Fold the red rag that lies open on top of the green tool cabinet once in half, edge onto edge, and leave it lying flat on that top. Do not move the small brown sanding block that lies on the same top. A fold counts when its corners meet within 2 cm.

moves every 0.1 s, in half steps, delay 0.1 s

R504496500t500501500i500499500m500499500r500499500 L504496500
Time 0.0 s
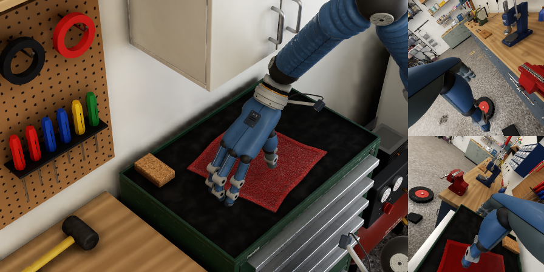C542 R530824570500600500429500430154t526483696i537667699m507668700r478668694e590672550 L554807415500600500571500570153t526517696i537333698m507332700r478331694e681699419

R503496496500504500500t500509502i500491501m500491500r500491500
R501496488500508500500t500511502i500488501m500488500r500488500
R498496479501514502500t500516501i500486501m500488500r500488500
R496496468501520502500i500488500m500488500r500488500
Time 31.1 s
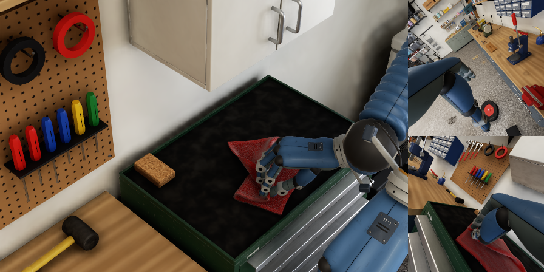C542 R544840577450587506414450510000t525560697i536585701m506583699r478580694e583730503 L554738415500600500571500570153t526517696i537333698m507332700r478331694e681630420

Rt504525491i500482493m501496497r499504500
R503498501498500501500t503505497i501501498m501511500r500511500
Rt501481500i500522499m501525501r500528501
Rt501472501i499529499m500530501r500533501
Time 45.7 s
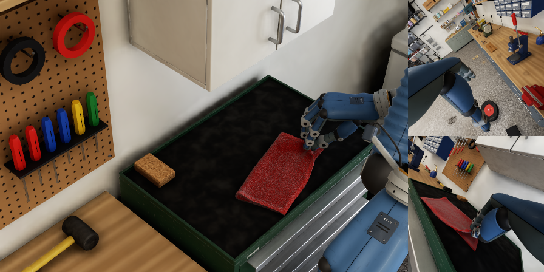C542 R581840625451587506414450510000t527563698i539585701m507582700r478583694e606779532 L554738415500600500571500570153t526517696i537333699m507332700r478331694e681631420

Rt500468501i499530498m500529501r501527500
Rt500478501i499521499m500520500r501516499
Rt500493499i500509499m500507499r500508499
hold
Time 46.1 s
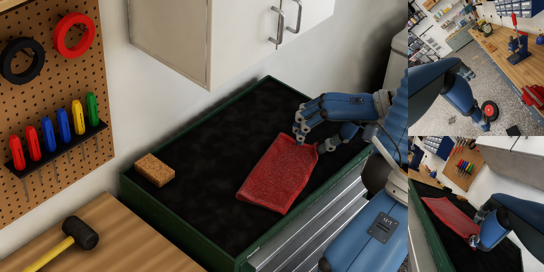C542 R581840625451587506414450510054t526534698i537614700m507614700r478615694e606779532 L554738415500600500571500570153t526517696i537333698m507332700r478331694e681631420

hold
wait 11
R509496500
R515492499
R522490499
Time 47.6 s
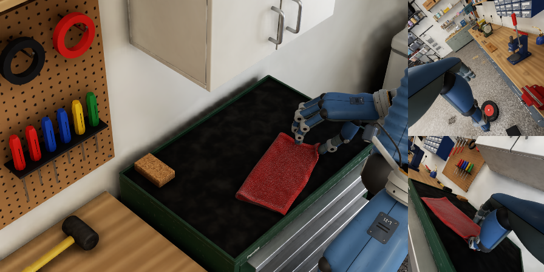C542 R581840625451587506414450510057t526534698i537616700m507616699r478616693e606779532 L554738415500600500571500570153t526517696i537333699m507332700r478331694e681631420

R526484497
R526478497499500503500
R522472495
R518468495e513496486
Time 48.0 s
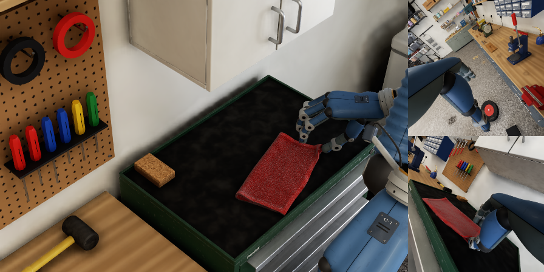C542 R584838624450587506414450510057t526534698i537616700m507616699r478616693e607780532 L554738415500600500571500570153t526517696i537333699m507332700r478331694e681631420

R512466493499500503500e518492479
R502460487500500504500e513486470
R494454480
R474448464500504504500
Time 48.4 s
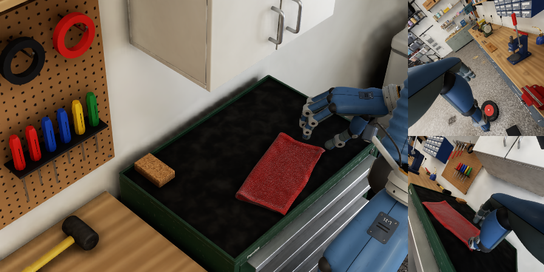C542 R586833623449586506415449510057t526534698i537616700m507616699r478616693e609780530 L554738415500600500571500570153t526517696i537333699m507332700r478331694e681631420

R452448449500506504500
R432452432500508504500
R420460423503510505500
R422466422503512505500
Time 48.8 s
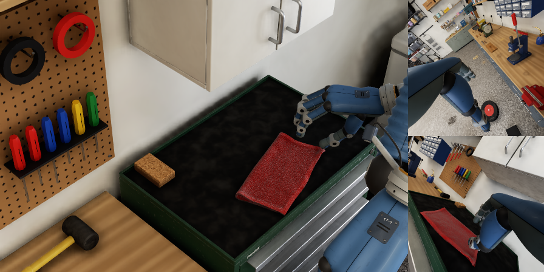C542 R578826615448585507416447513057t526534698i537616700m507616699r478616693e605772522 L554738415500600500571500570153t526517696i537333698m507332700r478331694e681631420

R431474426501512506500
R444478439501510506500
R459484454499508507500e460408456
R475488470e467436477
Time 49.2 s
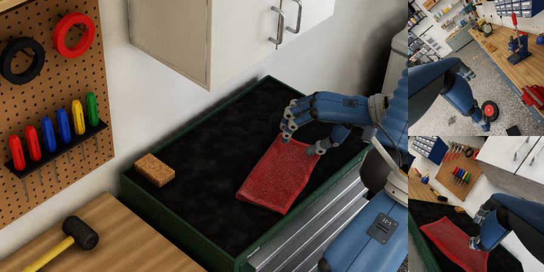C542 R567822605447584512418445518057t526534698i537616700m507616699r478616693e596753509 L554738415500600500571500570153t526517696i537333698m507332700r478331694e681631420

hold
hold
hold
hold
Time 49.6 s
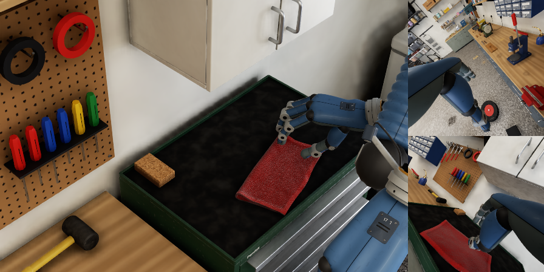C542 R564821602445583513420444519057t526534698i537616700m507616699r478616693e593746506 L554738415500600500571500570153t526517696i537333698m507332700r478331694e681630420

hold
R516498500500504500500
R530500500500510500500
R547502499500518500500
R561504499500524500500
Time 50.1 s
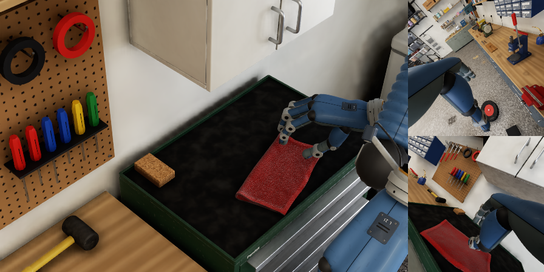C542 R566821602446583514420444521057t526534698i537616700m507616699r478616693e593746506 L554738415500600500571500570153t526517696i537333699m507332700r478331694e681630420

R565504499500526500500
R565504499500526500500
R559504500499524498500
R552504499501520497500
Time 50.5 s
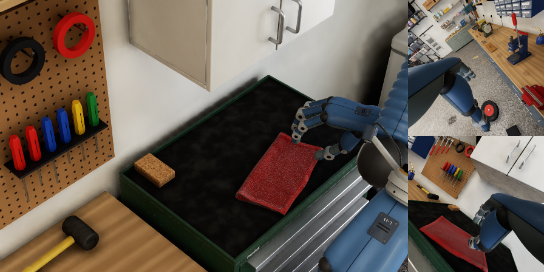C542 R575822602447582521424443531057t526534698i537616700m507616699r478616693e593743504 L554738415500600500571500570153t526517696i537333698m507332700r478331694e681630420

R543504500501516497500
R536502499501512497500
R525500500499508498500
hold
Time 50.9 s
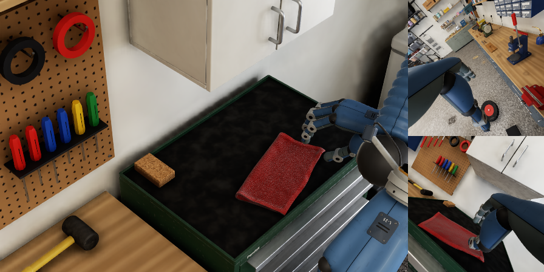C542 R582823602449582526427443538057t526534698i537616700m507616699r478616693e592740503 L554738415500600500571500570153t526517696i537333698m507332700r478331694e681630420

hold
hold
hold
hold
